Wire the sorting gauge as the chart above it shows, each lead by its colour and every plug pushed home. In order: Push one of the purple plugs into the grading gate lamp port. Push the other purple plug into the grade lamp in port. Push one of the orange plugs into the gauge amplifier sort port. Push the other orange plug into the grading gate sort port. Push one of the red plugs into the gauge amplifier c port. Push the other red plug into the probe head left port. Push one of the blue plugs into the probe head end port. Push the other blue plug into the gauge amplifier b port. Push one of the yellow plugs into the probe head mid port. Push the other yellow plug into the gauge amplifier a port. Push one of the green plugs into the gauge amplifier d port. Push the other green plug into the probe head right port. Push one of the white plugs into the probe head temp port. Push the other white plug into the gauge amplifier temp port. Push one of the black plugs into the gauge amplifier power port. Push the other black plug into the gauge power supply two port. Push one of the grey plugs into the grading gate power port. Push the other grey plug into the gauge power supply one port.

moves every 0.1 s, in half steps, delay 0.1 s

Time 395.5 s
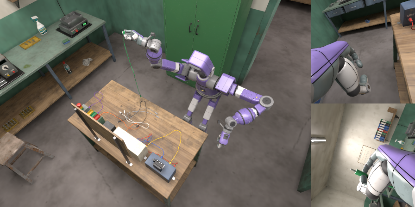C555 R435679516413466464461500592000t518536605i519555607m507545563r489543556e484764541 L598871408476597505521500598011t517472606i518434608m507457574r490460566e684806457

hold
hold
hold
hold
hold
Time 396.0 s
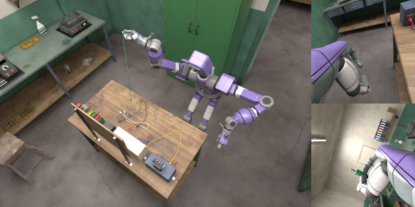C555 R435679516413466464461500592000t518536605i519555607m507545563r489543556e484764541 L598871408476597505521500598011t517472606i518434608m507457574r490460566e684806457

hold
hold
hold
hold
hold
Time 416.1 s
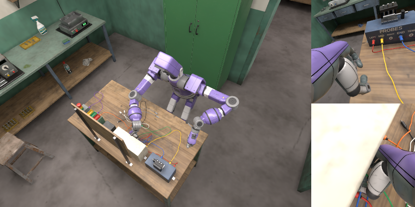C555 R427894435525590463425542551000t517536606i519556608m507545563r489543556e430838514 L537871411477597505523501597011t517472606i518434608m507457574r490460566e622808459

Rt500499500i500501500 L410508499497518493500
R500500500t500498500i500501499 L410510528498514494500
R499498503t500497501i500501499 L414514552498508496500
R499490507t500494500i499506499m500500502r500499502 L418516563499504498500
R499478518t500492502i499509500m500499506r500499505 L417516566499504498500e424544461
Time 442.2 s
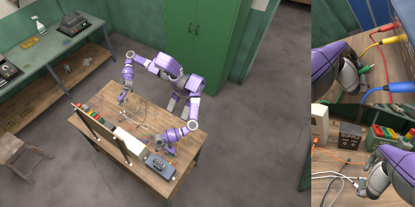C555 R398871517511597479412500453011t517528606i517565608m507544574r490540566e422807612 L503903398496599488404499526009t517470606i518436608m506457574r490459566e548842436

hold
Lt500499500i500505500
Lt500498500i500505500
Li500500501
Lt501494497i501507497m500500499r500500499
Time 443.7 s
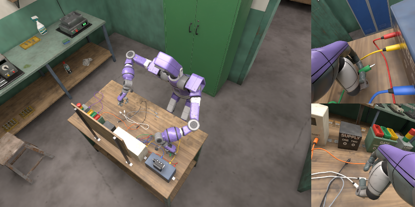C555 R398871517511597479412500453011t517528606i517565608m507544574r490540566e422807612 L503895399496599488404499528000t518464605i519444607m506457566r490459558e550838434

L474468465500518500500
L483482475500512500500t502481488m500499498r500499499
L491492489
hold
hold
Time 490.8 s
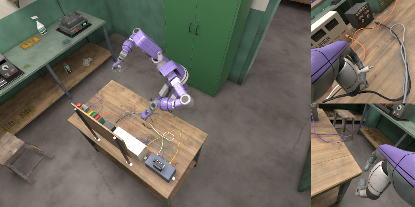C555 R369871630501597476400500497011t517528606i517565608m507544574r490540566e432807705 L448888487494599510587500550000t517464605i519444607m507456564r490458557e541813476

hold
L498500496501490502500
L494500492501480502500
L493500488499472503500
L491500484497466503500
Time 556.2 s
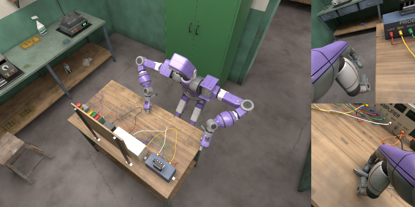C555 R457903517511599495464500407004t517533606i518561608m507544574r490540566e446815603 L562871405476597505522500597009t517470607i518436608m506456574r490459566e649811453

Rt500502500
Rt500499500i500499500
Rt501506496i501494496m500500499r500500499
Rt502514492i503487491m500500497r500500497
Rt503519489i504483488
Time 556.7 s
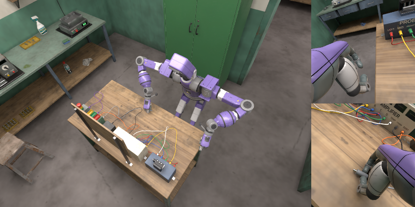C555 R457903517511599496464500407001t517534605i519557607m507543573r490540565e446815603 L562871405476597505522500597009t517470607i518436608m506456574r490459566e649811453

R500494500m500500497r500500497
R500484500t503518491i504483490m500500497r500500497
R496464500m500500497
R487442501500502500500i504482489m500500497r500500497
R470436496500510500500t502518490m500500497r500501497
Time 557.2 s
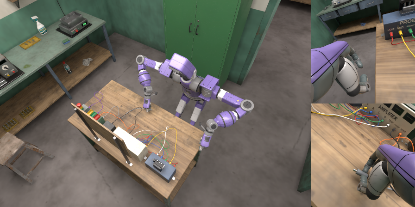C555 R456899517511599496464500407000t518536605i519556607m507544569r490540561e446813605 L562871405476597505522500597009t517470607i518436608m506456574r490459566e649811453

R445450484500520500500
R425466473500528500500m500500497r500501498
R417480468500532500500
R414484467500536500500i504482487m500501498r500501498
R417486468500536500500
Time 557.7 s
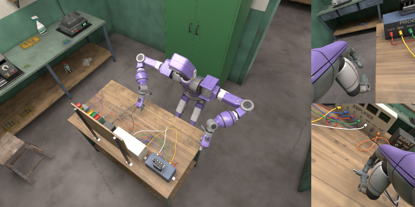C555 R441888512510599493446500416000t517536605i519556608m507544565r490541557e447810605 L562871405476597505522500598009t517470607i518436608m506456574r490459566e649811453

R424486470500532500500
R437488475500526500500
R458492483499518503500
R481496491
hold
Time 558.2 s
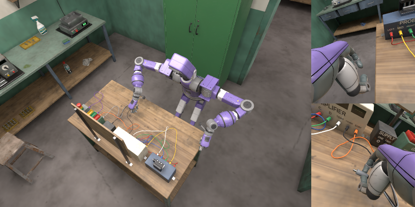C555 R423884505508599491426500433000t517536605i519556608m507545564r490542556e442815598 L562871405476597505522500597009t517470607i518436608m506456574r490459566e649811453

R500500500
hold
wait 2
R499502503
hold
hold
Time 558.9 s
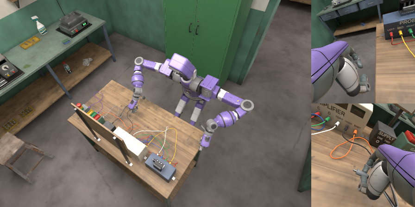C555 R422885505508599491426499433000t517536605i519556608m507545564r490542556e442815598 L562871405476597505522500597009t517470607i518436608m506456574r490459566e649811453

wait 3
B502498500
B510493500
B521486501
B529482501
B527483501
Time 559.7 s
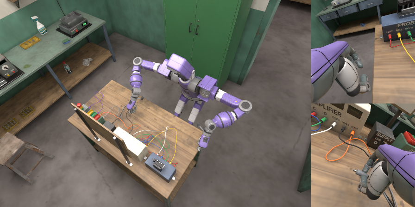C555 R416884503507599490426499433000t517536605i519556608m507545564r490542556e437815597 L557871403476597505522500598009t517470607i518436608m506456574r490459566e644811452

B516489501
R505496502500500500500
hold
hold
hold
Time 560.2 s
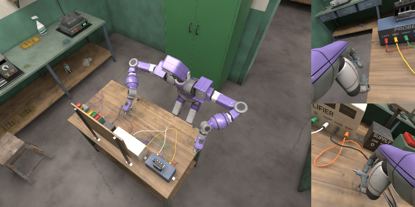C555 R410884500508599491426500433000t517536605i519556608m507545564r490542556e429815593 L550871401476597505522500598009t517470607i518436608m506456574r490459566e636811449

Rt504517491m500501499r500501500
R500500500
hold
hold
hold
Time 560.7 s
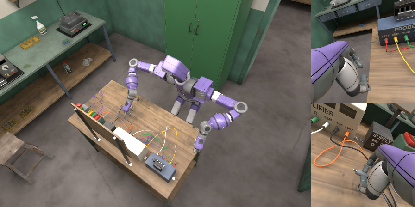C555 R410884500508599491426500433000t518536605i519556607m507546563r490543556e429815593 L550871401476597505522500598009t517470607i518436608m506456574r490459566e636811449

hold
hold
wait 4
R496500500500510500500
R492500497499520503500
R487500495499528503500
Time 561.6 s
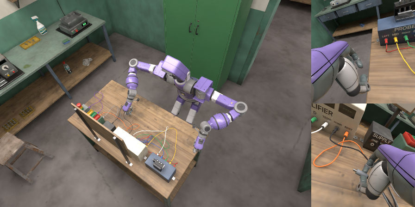C555 R409885500508599491424500435000t518536605i519556607m507546563r490543556e429815593 L550871401476597505522500598009t517470607i518436608m506456574r490459566e636811449

R484500494500534504500
R484500494500538504500
R486500493500538504500
R484500494500536504500
R484500494500536504500
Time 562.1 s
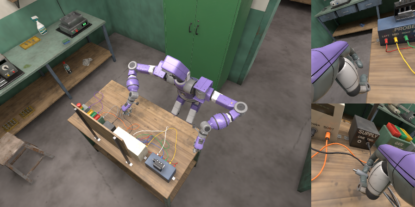C555 R405885498501599488408497461000t518536605i519556607m507546563r490543556e426819588 L550871401476597505522500598009t517470607i518436608m506456574r490459566e636811449

R484500494501538506500
R483500492502538506500
R485500491502536504500
R485500491502536504500
R484500494502538506500e490516452
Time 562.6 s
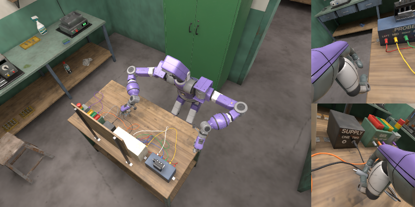C555 R400885497493599489400493495000t518536605i519556607m507546563r490543556e423825578 L550871401476597505522500598009t517470607i518436608m506456574r490459566e636811449

R484500494502538506500
R483500492502538504500
R483500492503538503500
R484500494503536503500
R486500493503538503500
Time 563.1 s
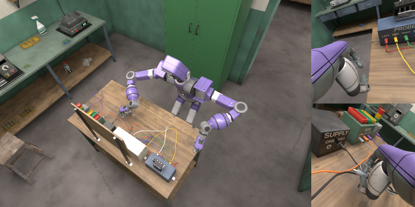C555 R396885495487599495405489529000t518536605i519556607m507546563r490543556e422830565 L550871401476597505522500598009t517470607i518436608m506456574r490459566e636811449

R485500491504538505500
R483502490504538505500
R477514482503534503500
R472524475503530501500e507512436
R476528473503518501500
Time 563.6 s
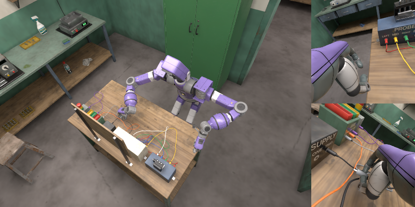C555 R391886492484599503421485559000t518536605i519556607m507546563r490543556e422835551 L550871401476597505522500598009t517470607i518436608m506456574r490459566e636811449

R482528477t502520488i504481487
R491520489
R497506497
hold
hold
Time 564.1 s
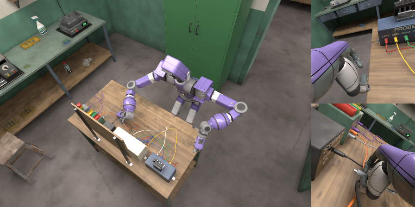C555 R387891488484599505426484565000t517536605i519556608m507546563r490543556e424836542 L550871401476597505522500598009t517470607i518436608m506456574r490459566e636811449

hold
R492504491
R484508478
R477510466500498500500
R473510462500496500500
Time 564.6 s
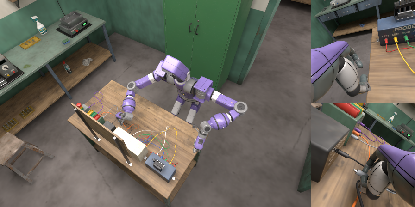C555 R385892485484599505426484565000t517536605i519556608m507546563r490543556e424837540 L550871401476597505522500598009t517470607i518436608m506456574r490459566e636811449

R472508460
R474506465499498503500
R480504474
R486502482
R491498489
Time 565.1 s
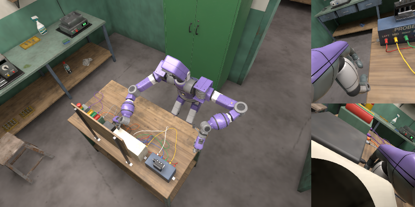C555 R378894476483598505425484564000t517536605i519556608m507546563r490543556e428837529 L550871401476597505522500598009t517470607i518436608m506456574r490459566e636811449

R494498492
hold
hold
hold
R497502493
R496500486
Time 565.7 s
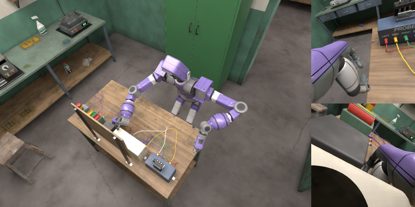C555 R377894475483598505425484564000t516536605i519556608m507546563r490543556e428837527 L550871401476597505522500598009t517470607i518436608m506456574r490459566e636811449

R496500485
R496500485
R495500483
hold
R497500484
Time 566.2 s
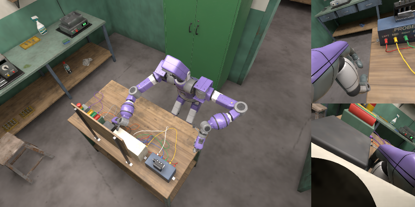C555 R376894474483598505425484564000t514537605i519556608m507546563r490543556e429837525 L550871401476597505522500598009t517470607i518436608m506456574r490459566e636811449

hold
hold
hold
R499500494
R498500496500500500500t504513493i503486491m500499502r500499502
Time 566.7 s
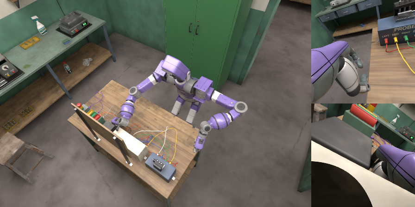C555 R376894473483598505425484564000t515537605i519556608m507546563r490543556e430837524 L550871401476597505522500598009t517470607i518436608m506456574r490459566e636811449

R499500498t503503499i501498497m500499506r500499505
R499500498t502495502i499507499m500497509r500497509
R499500498500500500500t502493503i499508500m499499508
R500498500t503493503i499507500m499500506r500499505
R503490503t501496500i499503500m500500502
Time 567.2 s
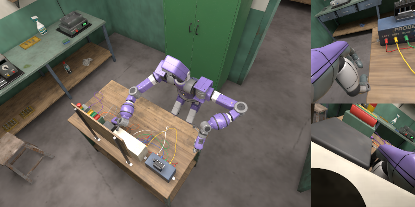C555 R376894473482598504425484564004t517533607i518561607m507543571r490540564e429837524 L550871401476597505522500598009t517470607i518436608m506456574r490459566e636811449

R509476507t500499499m500500502e487486516
R520464517t500501498i500499500
R530456529t500501499
R542454543
R552456556499498498500
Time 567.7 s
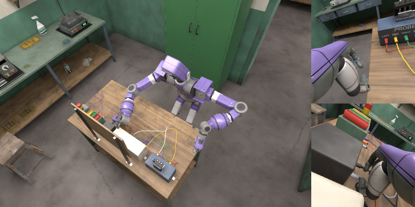C555 R380887477482598504425484564009t518530606i518564608m506543574r490540566e426834531 L550871401476597505522500598009t517470607i518436608m506456574r490459566e636811449

R559458557498492496500e477478579
R567458554497486497500e477456577
R571460548496478495500e482452575
R572462545494472492500e490460572
R555470542493470490500e496470576
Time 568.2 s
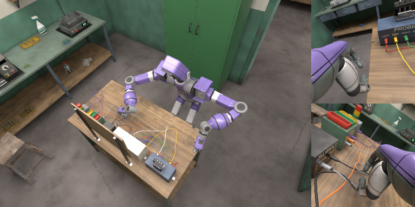C555 R396875490483599499419486557009t518530606i518564608m506543574r490540566e420827551 L550871401476597505522500598009t517470607i518436608m506456574r490459566e636811450

R530478539495470489500
R503486538495468489500
R482494534493468490500
R473498529494472492500
R475498524495478493500
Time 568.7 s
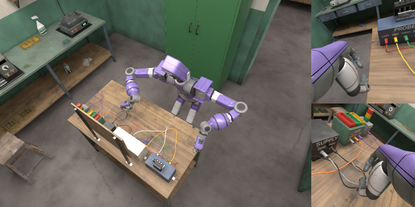C555 R402870500493599490405496532008t518530606i518564608m506543574r490540566e421820571 L550871401476597505522500598009t517470607i518436608m506456574r490459566e636811450

hold
R497500503
hold
R500500500500500500500
hold
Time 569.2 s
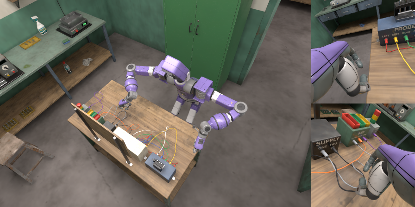C555 R399870503497599488403500522008t518530606i518564608m506543574r490540566e423818579 L550871401476597505522500598009t517470607i518436608m506456574r490459566e636811449

hold
hold
hold
hold
hold
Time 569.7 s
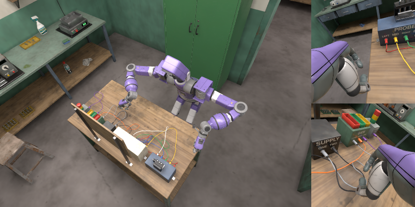C555 R399870503497599488402500522008t518530606i518564608m506543574r490540566e423818579 L550871401476597505522500598009t517470607i518436608m506456574r490459566e636811449

done
